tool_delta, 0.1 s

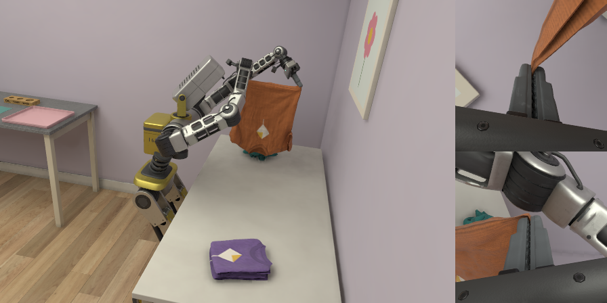R 112 441 1905, 0 51 86, 20 -84 50, 2. L 413 440 1863, 52 67 -54, 9 58 81, 2. Base. Camera 1735, 3 41 91, 100 -8 0

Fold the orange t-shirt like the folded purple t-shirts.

R502501502500501500498 L498499496500499502498
